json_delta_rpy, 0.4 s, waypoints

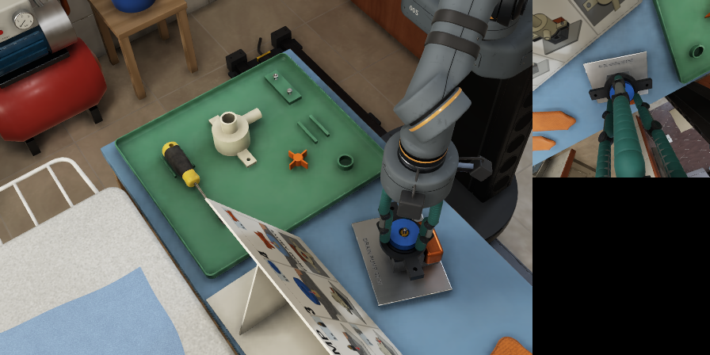R 486 339 909, 1 -1 -100, 18 -98 1, 48. Base. Camera 933 727 1862, -28 -51 -81, -83 55 -6

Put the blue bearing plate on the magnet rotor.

{"arm": {"position": {"x": 0.0, "y": 0.0, "z": -6.0}, "rotation": {"roll": 0.0, "pitch": 0.1, "yaw": -0.1}, "grip": 0.29}, "base": {"forward": 0.0, "left": -0.4, "turn_left": 0.0}}
